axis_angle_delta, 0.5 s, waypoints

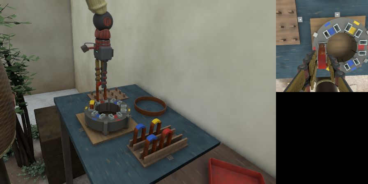R 555 21 187, 0 0 -100, 0 -100 0, 25. Base. Camera 245 -685 509, 55 72 -42, 82 -56 10

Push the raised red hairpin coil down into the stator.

position: 0.0 0.0 0.2; rotation: 0.25 -0.96 0.09 0.1
